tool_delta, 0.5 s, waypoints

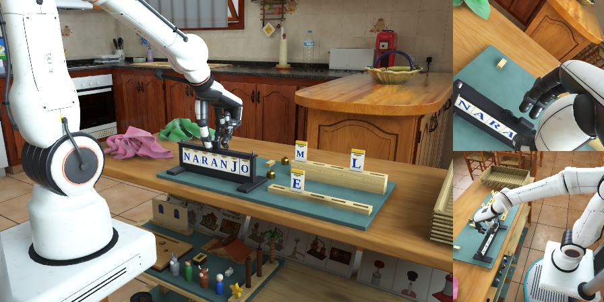R -37 301 1102, 2 100 0, 54 -1 84, 37, tips 21 37 176, 33 95 177, 9 96 178, -14 58 90, -31 56 81. Camera 425, 0 29 96, 100 1 0

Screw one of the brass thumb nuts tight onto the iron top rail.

R495508474500500499501t500500500i500500500m500500500r500499503l501499503
